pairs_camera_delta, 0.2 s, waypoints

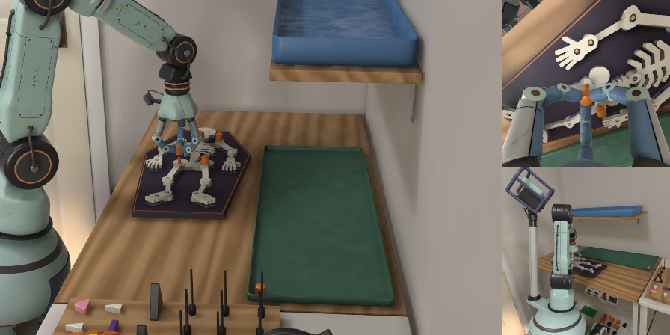R -173 -39 1866, -1 92 39, 89 -17 41, 13, tips 0 -15 131, 13 7 131, -12 6 131. Base. Camera 745, 1 -92 -38

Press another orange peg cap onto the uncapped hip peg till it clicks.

position x=+1 y=+2 z=+1 rotation rx=+0.5 ry=+0.3 rz=+0.7 grip=-13 thumb thumb_x=+0 thumb_y=+5 thumb_z=-2 index index_x=-8 index_y=-5 index_z=-6 middle middle_x=+6 middle_y=-4 middle_z=-4
